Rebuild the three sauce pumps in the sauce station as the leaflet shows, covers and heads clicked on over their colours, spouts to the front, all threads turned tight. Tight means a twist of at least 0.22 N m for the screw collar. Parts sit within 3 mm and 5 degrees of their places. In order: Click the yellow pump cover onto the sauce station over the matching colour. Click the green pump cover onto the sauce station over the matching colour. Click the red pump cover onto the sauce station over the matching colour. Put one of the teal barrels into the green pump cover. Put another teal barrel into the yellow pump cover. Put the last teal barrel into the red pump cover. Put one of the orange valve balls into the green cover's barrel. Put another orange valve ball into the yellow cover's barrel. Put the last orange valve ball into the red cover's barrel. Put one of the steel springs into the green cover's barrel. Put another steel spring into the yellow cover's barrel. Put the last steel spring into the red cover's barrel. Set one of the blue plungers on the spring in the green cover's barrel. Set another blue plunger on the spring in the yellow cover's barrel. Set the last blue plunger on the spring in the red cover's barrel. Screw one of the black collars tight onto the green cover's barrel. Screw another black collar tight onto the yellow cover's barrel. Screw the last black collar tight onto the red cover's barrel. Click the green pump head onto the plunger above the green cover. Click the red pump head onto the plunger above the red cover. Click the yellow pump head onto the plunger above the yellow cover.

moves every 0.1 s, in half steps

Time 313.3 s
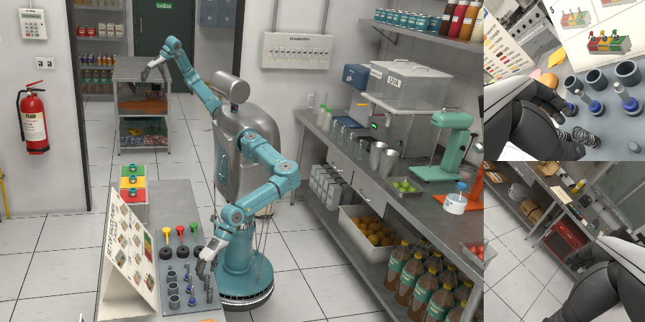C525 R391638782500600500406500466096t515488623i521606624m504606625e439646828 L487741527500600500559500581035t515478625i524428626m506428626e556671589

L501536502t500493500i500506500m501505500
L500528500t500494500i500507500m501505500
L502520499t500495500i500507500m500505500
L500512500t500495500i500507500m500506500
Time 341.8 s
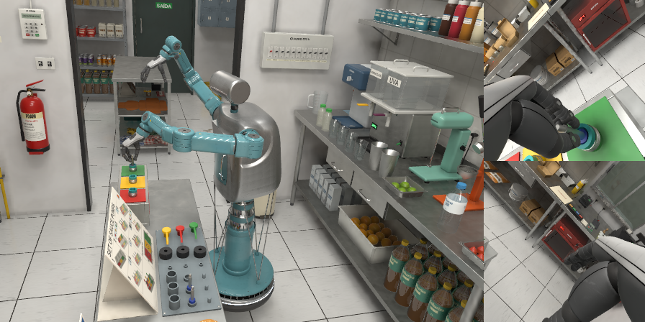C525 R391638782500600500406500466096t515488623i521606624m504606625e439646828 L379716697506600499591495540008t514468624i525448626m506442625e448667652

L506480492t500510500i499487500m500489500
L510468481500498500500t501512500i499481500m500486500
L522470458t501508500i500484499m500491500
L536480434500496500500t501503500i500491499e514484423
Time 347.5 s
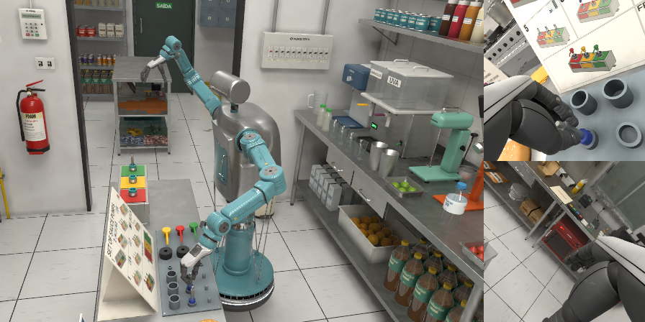C525 R391639782500600500406500466096t515488623i521606624m504606625e439646828 L472745523500600500572500569004t516464625i524445626m506445626e542674584

L495442509t500489496i499505498
L486436524
L470444551
L455456574
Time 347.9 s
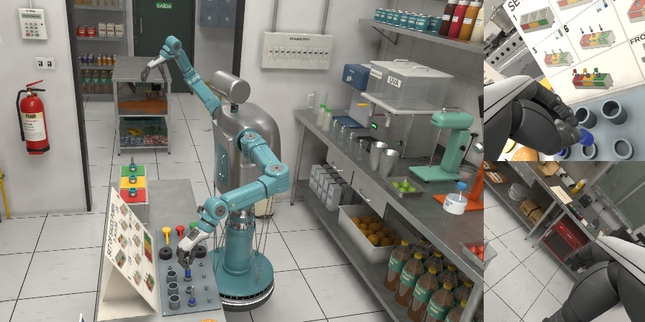C525 R391638782500600500406500466096t515488623i521606624m504606625e439646828 L468732531500600500572500569003t515463624i524445626m506445625e546672585

L448468587t501490497i498506498m500505498
L446476591t501488496m500506497
L443480594t501487496i498507497
L443482594
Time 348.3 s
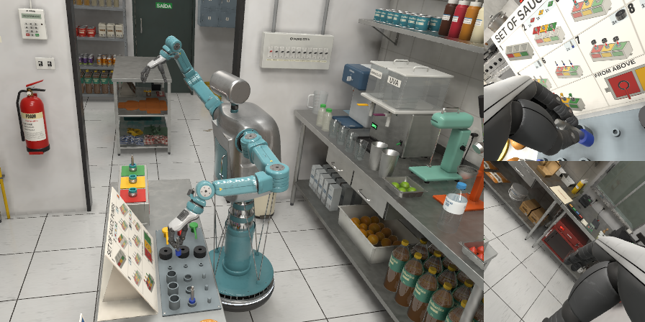C525 R391638782500600500406500466096t515488623i521606624m504606625e439646828 L456726551500600500572500569002t515463624i524445626m507445625e545671585

L443482594
L443484594
L443482594
L443482594
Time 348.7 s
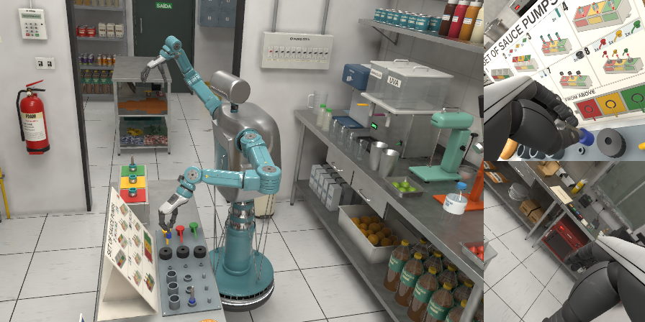C525 R391638782500600500406500466096t515488623i521606624m504606625e439646828 L444723571500600500572500569002t515463624i524445625m507445625e537673583

L443482594e433500491
L443482594
L443480594
L444482593
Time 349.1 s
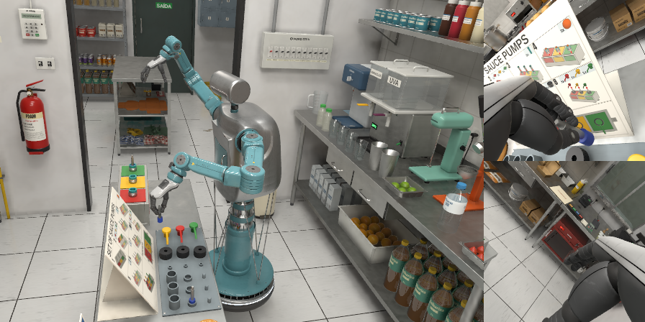C525 R391638782500600500406500466096t515488623i521606624m504606625e439646828 L432719591500600500572500569002t515463624i524445625m507445625e521673582

L444482593
L443482594
L443482594e398492524
L443482594
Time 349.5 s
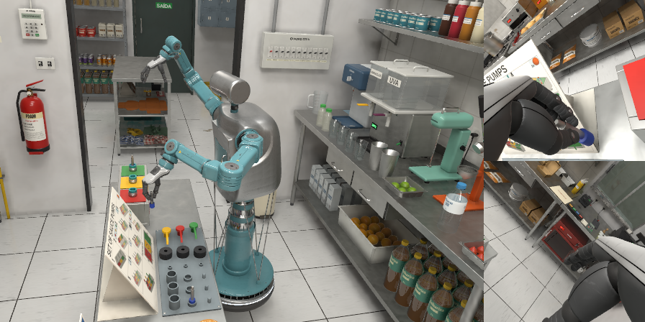C525 R391639782500600500406500466096t515488623i521606624m504606625e439646828 L421715609500600500572500569002t515463624i524445625m507445625e501673585

L443482594
L444482596
L446482594
L444482593e413484561
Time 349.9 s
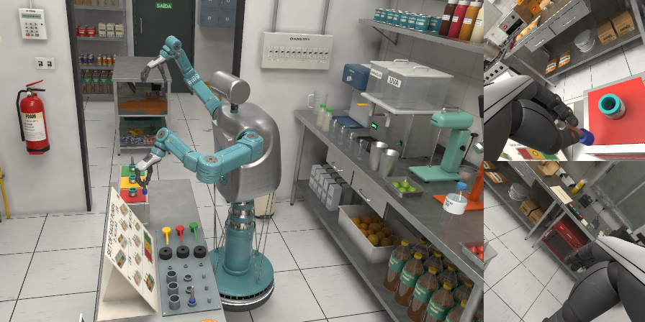C525 R391638782500600500406500466096t515488623i521606624m504606625e439646828 L408711631500600500572500569002t515463624i524445625m507445625e480672595

L444482593e418480568
L443480594
L443482594
L444482593t502487496i498506498m499507496
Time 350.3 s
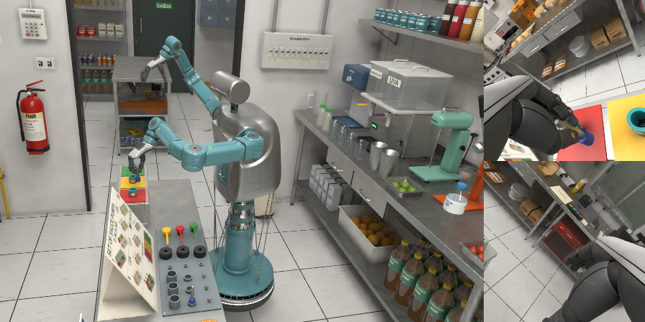C525 R391639782500600500406500466096t515488623i521606624m504606625e439646828 L396707651500600500572500569002t515463624i524445625m507445625e463669611

L449488586
L456494575
L468508552e474494553
L481516531
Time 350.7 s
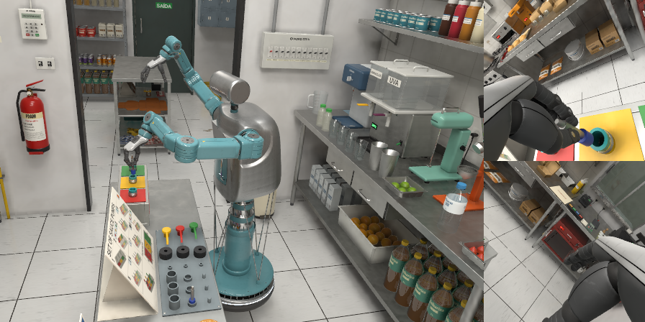C525 R391638782500600500406500466096t515488623i521606624m504606625e439646828 L388707666500600500572500569002t516462624i524445626m506445625e454667627

L492512512
hold
hold
L501500502
L501502502
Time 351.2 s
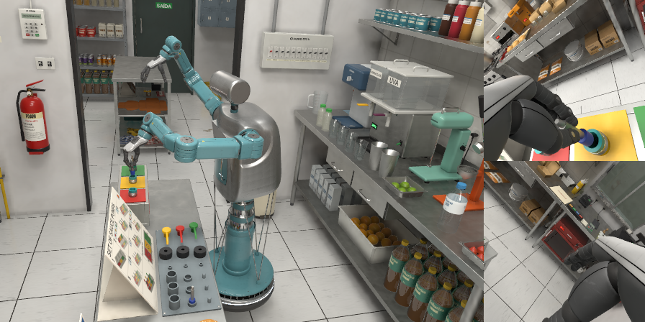C525 R391638782500600500406500466096t515488623i521606624m504606625e439646828 L387708666500600500572500569002t516462624i524445626m506445625e453668629

L501508502498500504500
L503514503496500508500
L503518503498500507500
L501524502
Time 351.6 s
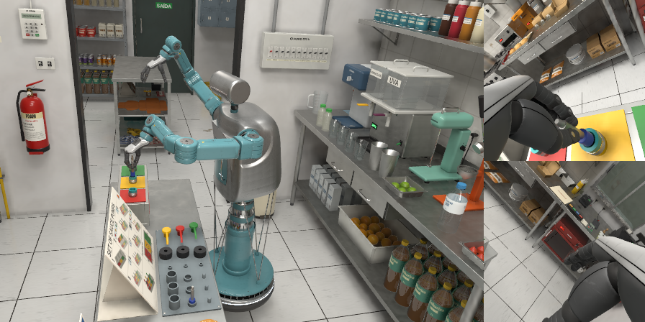C525 R391639782500600500406500466096t515488623i521606624m504606625e439646828 L387711667496600499572504569002t516462624i524445626m506445625e454670628

L500530500
L500532500
L502522499
hold
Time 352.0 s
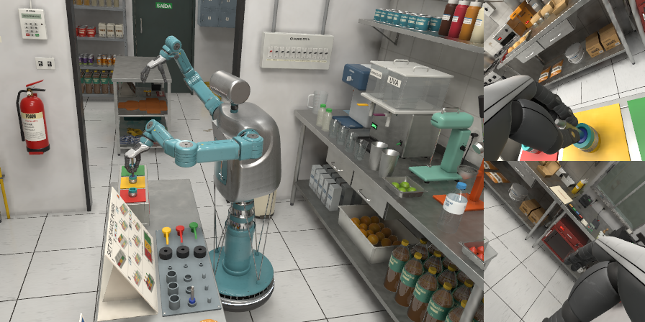C525 R391639782500600500406500466096t515488623i521606624m504606625e439646828 L387717667496600499572504569002t516462624i524445626m506445625e454673628

Lt500488496i499508497m500506497
hold
Lt500491497i499506498m500504498
Lt500497499i499501499m500502499
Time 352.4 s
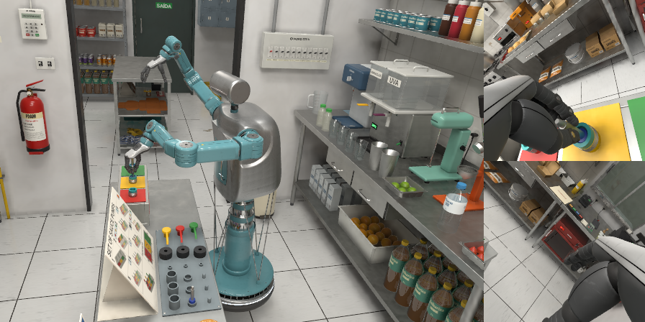C525 R391638782500600500406500466096t515488623i521606624m504606625e439646828 L388717667496600499572504569002t516462624i525445626m507445625e454673628

L498498501t500501500i499499500m499500500
Lt500501500i499498500m500499500
L500498500t500502500i499498500m500498500
L500496500t500502500i500497500m500497500
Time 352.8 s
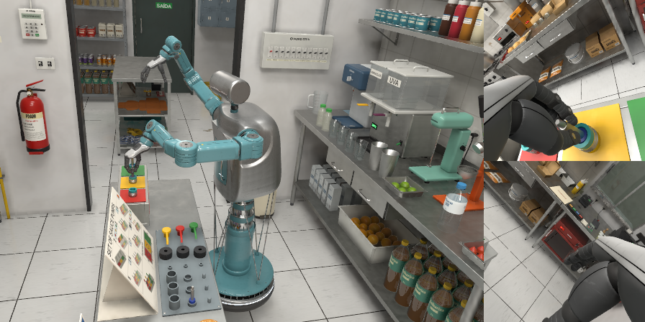C525 R391639782500600500406500466096t515488623i521606624m504606625e439646828 L387716667496600499572504569006t516465625i524442626m506444625e454673628

L502492499t500506500i500493500m500494500
L505480491t500510500i500488500m500489500
L511468478t500511500i500488500m500487500
L524470454500498500500
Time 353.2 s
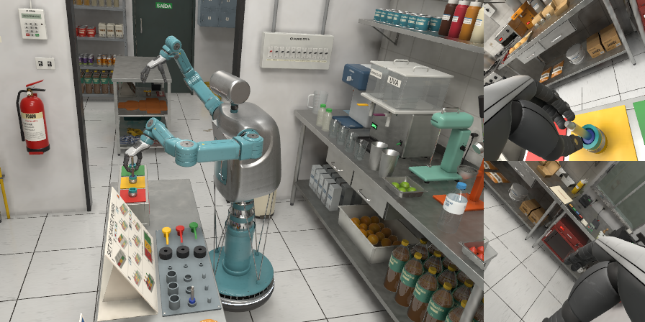C525 R391639782500600500406500466096t515488623i521606624m504606625e439646828 L388712665495600499572504569025t516473625i524432626m506434625e455671626

L541482430t499505500m500495500e538492433
L551496411500496500500e552494418
L555502403500496497500
L555508403500496497500
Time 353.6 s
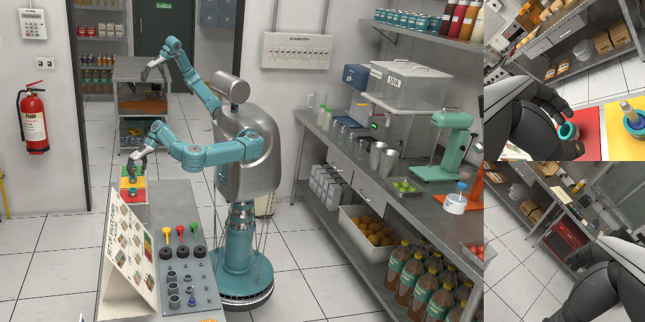C525 R391639782500600500406500466096t515488623i521606624m504606625e439646828 L398710647495600499571504571034t515478625i524428626m506429625e465670609

L555512403
L556516402500498497500
L556516402500496497500e586504437
L555516403e589500445
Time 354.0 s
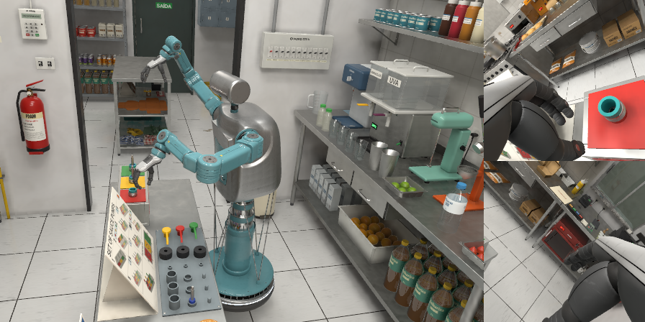C525 R391638782500600500406500466096t515488623i521606624m504606625e439646828 L410713626497600499569503572034t515478625i524428626m506429625e482673594

L555516403500496500500e593502452
L555516400
L555516400500496497500
L555516403
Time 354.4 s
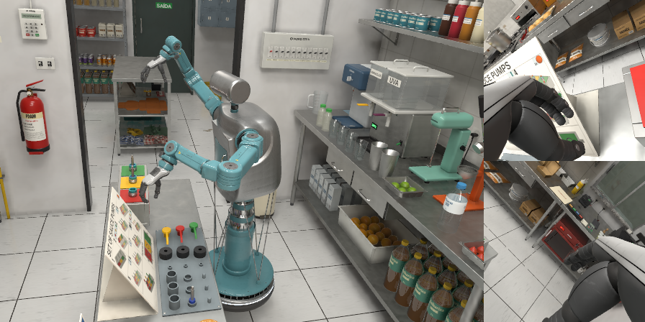C525 R391638782500600500406500466096t515488623i521606624m504606625e439646828 L422717605497600499567503574034t515478625i524428626m506429625e503673585

L555516403
L556514402500496500500
L556516402
L555516403500496500500
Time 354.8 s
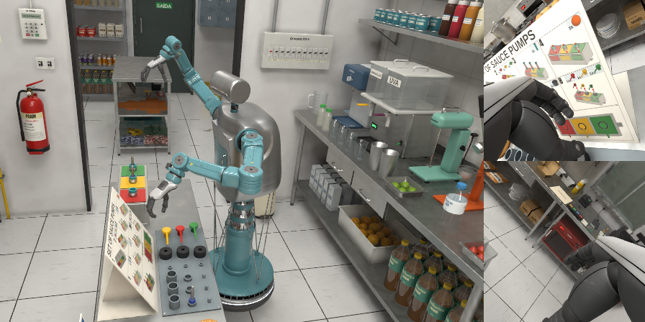C525 R391638782500600500406500466096t515488623i521606624m504606625e439646828 L434720584498600499566502575034t515478625i524428626m506429625e522674582

L553516401
L553516401500496500500
L556516402
L556516402499496498500
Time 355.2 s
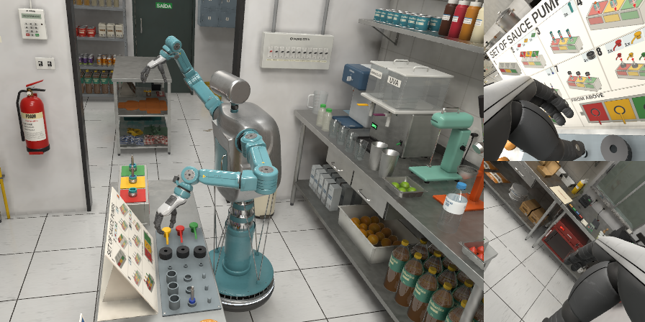C525 R391638782500600500406500466096t515488623i521606624m504606625e439646828 L445724563498600500564502577034t515478625i524428626m506429625e536673583

L556514402
L555516403502496499500
L555516403
L555516403500496500500
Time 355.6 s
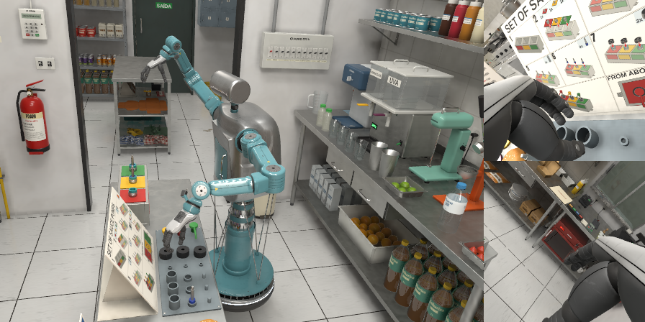C525 R391638782500600500406500466096t515488623i521606624m504606625e439646828 L457727542499600500562500578034t515478625i524428626m506429625e542672584

L556516402
L553518401499496498500
L553520404
L550522412
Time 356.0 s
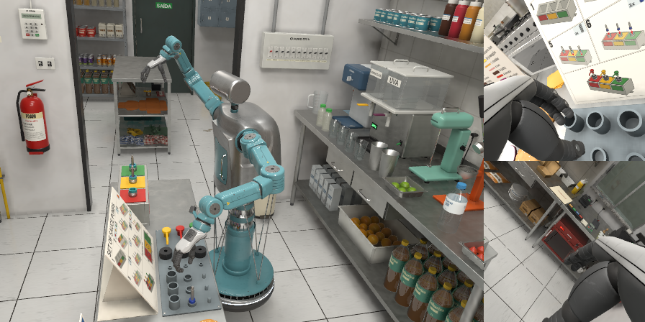C525 R391638782500600500406500466096t515488623i521606624m504606625e439646828 L469731521500600501560500580034t515478625i524428626m506429625e541673584

L544524422498498501500
L531524443497496500500
L519524466
L507516486
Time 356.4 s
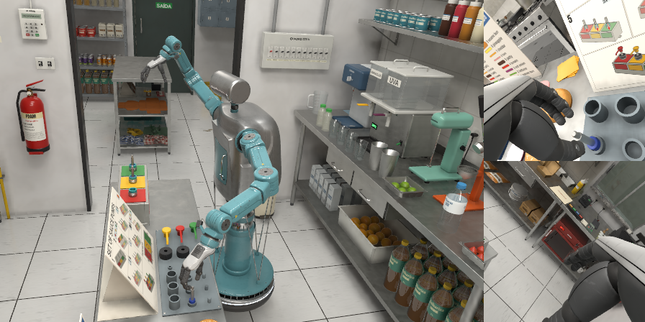C525 R391638782500600500406500466096t515488623i521606624m504606625e439646828 L475735509500600500559500581034t515478625i524428626m506429625e535676583

L502506496500500500500
hold
hold
L500520500t500495500i500504500m500503500
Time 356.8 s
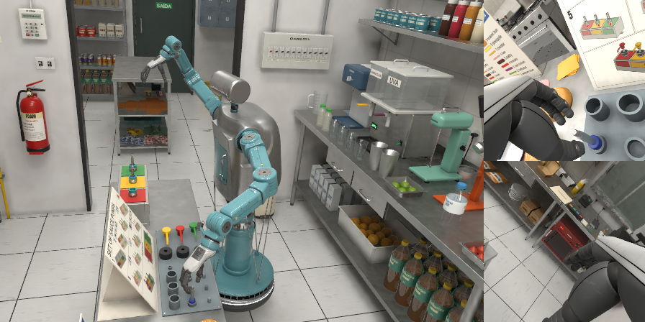C525 R391638782500600500406500466096t515488623i521606624m504606625e439646828 L476737508500600500559500581034t515478625i524428626m506429625e535676583

L503538500t500493500i500506500m500505500
L500542500i500506500
L500534500t500494500i500506500m500505500
L500524500t500495500i500506500m500505500
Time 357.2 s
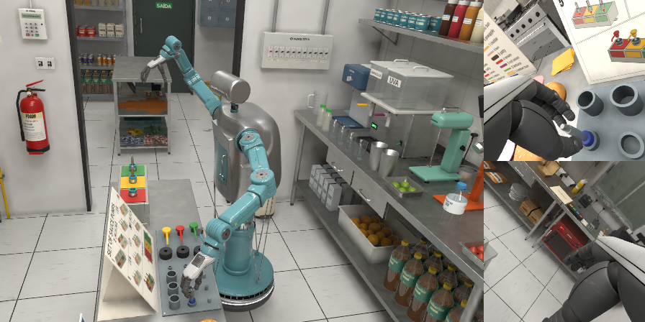C525 R391638782500600500406500466096t515488623i521606624m504606625e439646828 L476745508500600500559500581022t515471625i524435626m506434625e533678583

L500514500t500496500i500506500m500505500
Lt500495500i500506500m500505500
L500502500t500495500i500507500m500505500
Lt500495500i500507500m500505500
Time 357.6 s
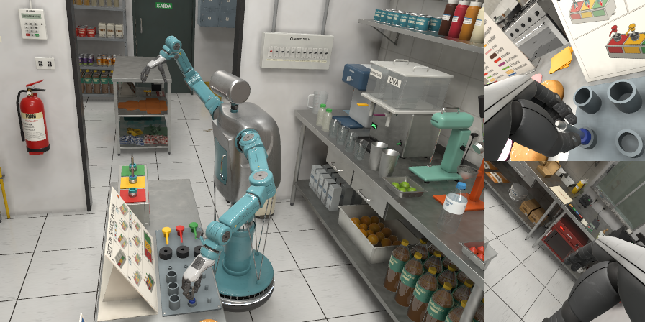C525 R391638782500600500406500466096t515488623i521606624m504606625e439646828 L476746508500600500559500581010t515466625i524442626m506440625e532679583

Lt500495500i500507500m500505500
Lt500499500i500502499m500505500
L500498500m500505500
L500482500t501493498i499505498m500502499
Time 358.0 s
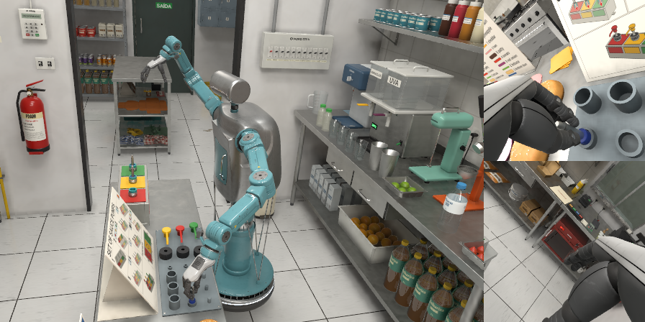C525 R391639782500600500406500466096t515488623i521606624m504606625e439646828 L476746508500600500559500581005t515465625i524446626m506444626e532679583

L500462503t501487496i498507498m500502498
L495442509
L487434521t501488496m500504497
L470442545m499505497
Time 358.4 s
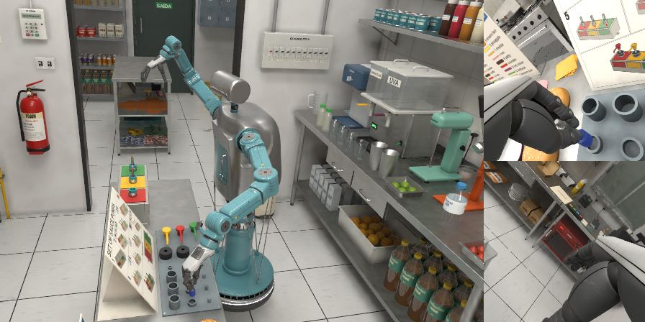C525 R391638782500600500406500466096t515488623i521606624m504606625e439646828 L475736510500600500559500581002t514462625i524447626m507443625e536675583

L455454568t502490497
L445466584t502489497i498507498m499506498
L442474590t502488496
L443480591t502487495i498508497m500507497
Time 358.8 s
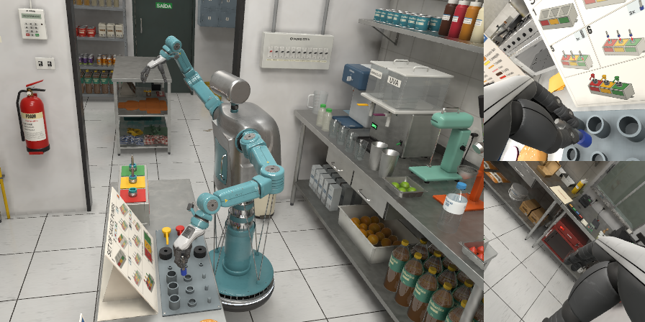C525 R391638782500600500406500466096t515488623i521606624m504606625e439646828 L464728527500600499559501581002t514462625i524447626m506443625e541673584

L442482590t502486495
L440480591
L440480591
L442480590
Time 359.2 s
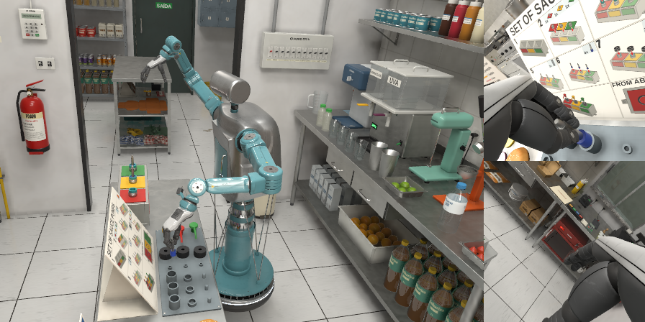C525 R391638782500600500406500466096t515488623i521606624m504606625e439646828 L452723546500600499559501581001t514462624i524448626m506444625e538673583

L442482590
L442480590e448504494
L442480590e444502495
L443480591e435504497
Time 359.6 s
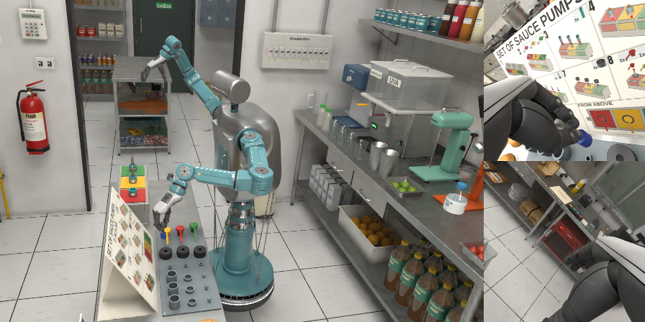C525 R391638782500600500406500466096t515488623i521606624m504606625e439646828 L439719566499600500559501581001t514462624i524448626m506444625e528674582

L443482591e428508500
L442480590e423504504
L442480590
L442482590
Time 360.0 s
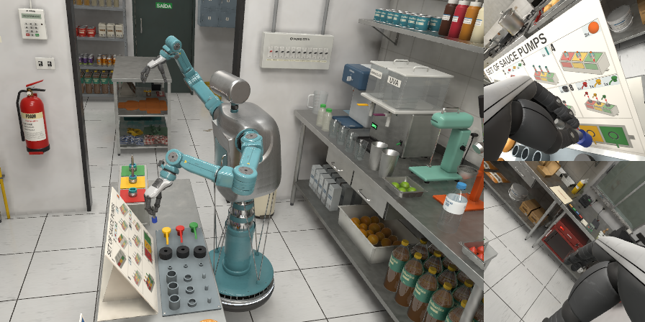C525 R391638782500600500406500466096t515488623i521606624m504606625e439646828 L427715585500600500559500581001t514462624i524448626m506444625e512676583

L440480591t502488496i498506498m500506497
L442480590t502489497i499505498
L442480590t502488496i498506498e409492534
L442480590t502487496i498507498m500507497e409488541
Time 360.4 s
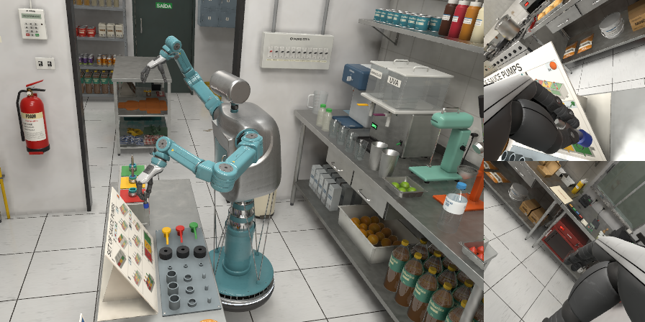C525 R391639782500600500406500466096t515488623i521606624m504606625e439646828 L415711604500600500559500581002t515462625i524448626m506444625e492676589

L443480591t502486495e412488547
L442480590i498507497e415490554
L443482588e419488559
L447488583
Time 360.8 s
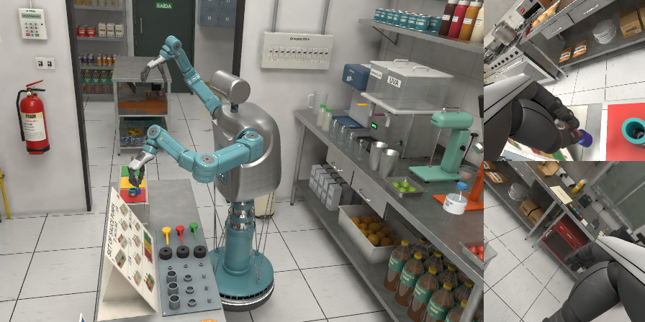C525 R391638782500600500406500466096t515488623i521606624m504606625e439646828 L402707624500600500559500581001t515462624i524448626m507444625e474673600

L453496572
L467504551
L483514530
L492514512t502488496i498506498
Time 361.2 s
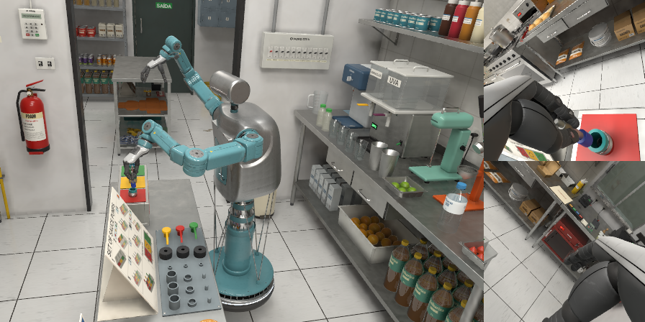C525 R391638782500600500406500466096t515488623i521606624m504606625e439646828 L395707635500600500559500581001t515462624i524448626m507443625e465673609

L497506503t502490497i498505498m499506497
hold
hold
L503502503498500507500
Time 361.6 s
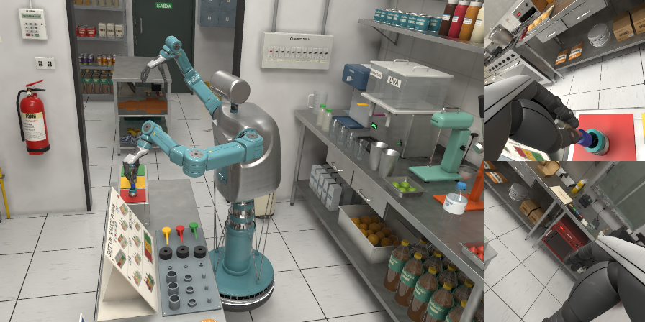C525 R391638782500600500406500466096t515488623i521606624m504606625e439646828 L395708636500600500559500581002t515462624i524447626m506444625e465674609

L504506505497500513500
L503508503498500510500
L501508502
L500514500
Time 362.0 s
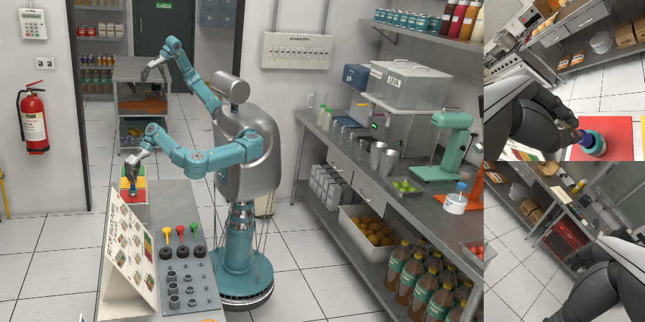C525 R391638782500600500406500466096t515488623i521606624m504606625e439646828 L395710637493600498559505581002t515462624i524447626m506444625e466675608

L500522500
L500530500
L500534500
L500522500
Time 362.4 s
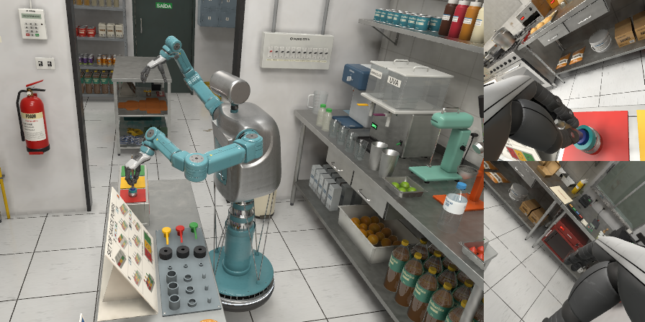C525 R391639782500600500406500466096t515488623i521606624m504606625e439646828 L395716637494600498559505581002t515462624i524447626m506444625e466679608

hold
L500500500
hold
Lt501492498i499504499m500504498
Lt500497499i500501499m500502499
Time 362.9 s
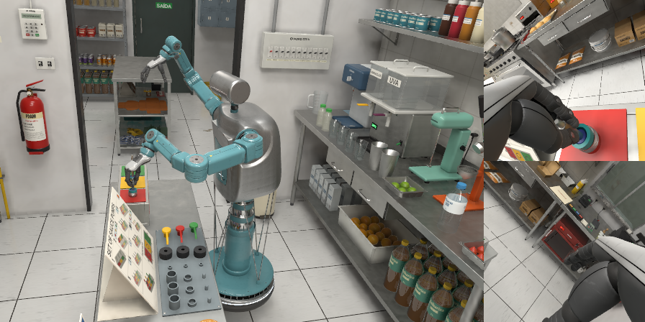C525 R391638782500600500406500466096t515488623i521606624m504606625e439646828 L395717636493600498559505581002t515463625i524447626m506444625e467679608

L500498500t500501500i500499500m500499500
Lt500501500m500499500
L500498500t500502500i499498500m500498500
L500496500t500502500i500497500m500498500
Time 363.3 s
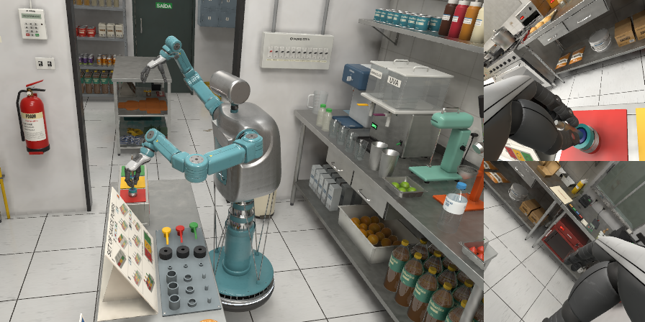C525 R391638782500600500406500466096t515488623i521606624m504606625e439646828 L395716636493600498559505581006t514465625i524445626m506442625e467679608

L502492499t500506500i500492500m500494500
L505480493t501510500i500486500m500488500e505484493
L512472483500498500500t501514500i500483500m500485500e511480485
L526480463t501517500i500482500m501483500e528488471
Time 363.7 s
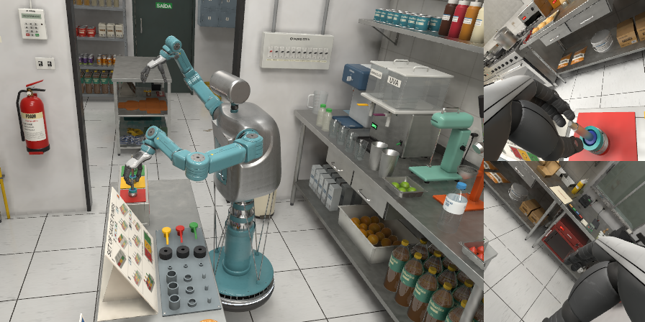C525 R391639782500600500406500466096t515488623i521606624m504606625e439646828 L397712634493600498558505581031t515476625i524430626m506429625e468676607

L541496443502496499500t500518500i500483500m501483500e545500457
L553510425500494497500t500517500i500484500m501484500e560506448
L559522418500494497500m500491500e571510444
L561528416500494497500e578508446
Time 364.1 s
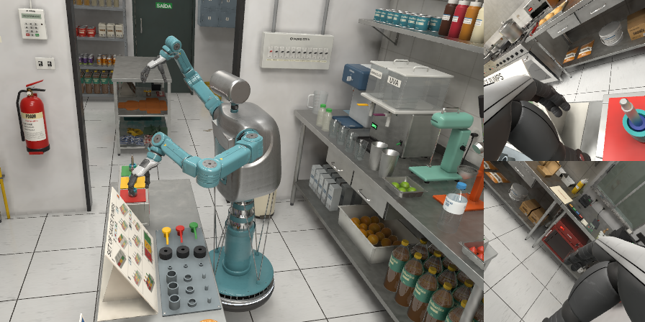C525 R391639782500600500406500466096t515488623i521606624m504606625e439646828 L408715618494600498555504583067t515494625i524412626m507412626e480677596

L562532415502494496500
L561534413502494496500
L559534415500494497500
L559536418500494497500
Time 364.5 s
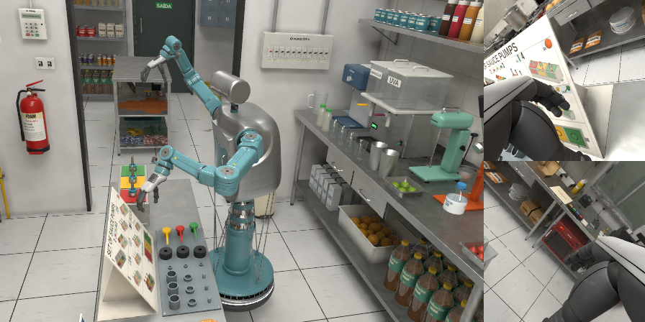C525 R391638782500600500406500466096t515488623i521606624m504606625e439646828 L421722600497600499552503586068t515495625i524412626m506412626e498679587

L559538418500494497500
L558540416
L557544419502494499500
L557550422502494499500e569492492
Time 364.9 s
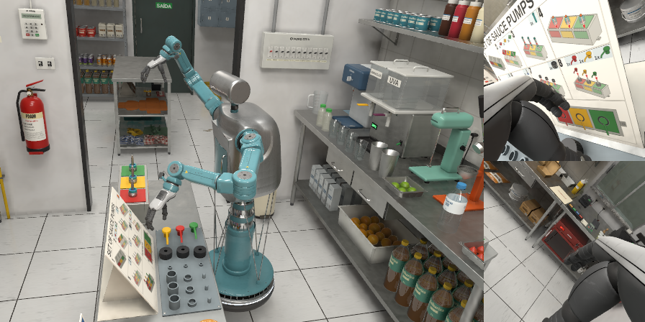C525 R391638782500600500406500466096t515488623i521606624m504606625e439646828 L433731582498600500548501588068t515495625i524412626m506412626e515680583

L553556425500494497500
L544560437500494497500
L534562454
L518554472500496500500
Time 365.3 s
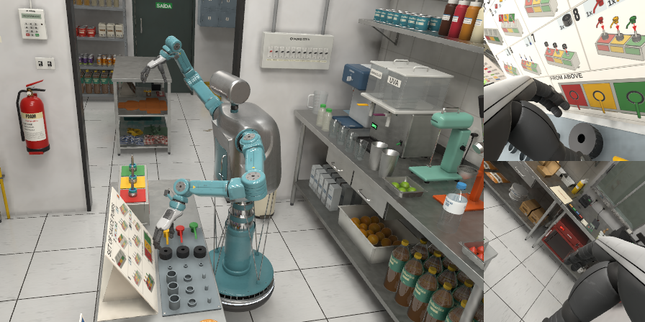C525 R391638782500600500406500466096t515488623i521606624m504606625e439646828 L442744570500600500545500589068t515495625i524412626m506412626e525680582

L508542488
L502522499
L502508499
hold
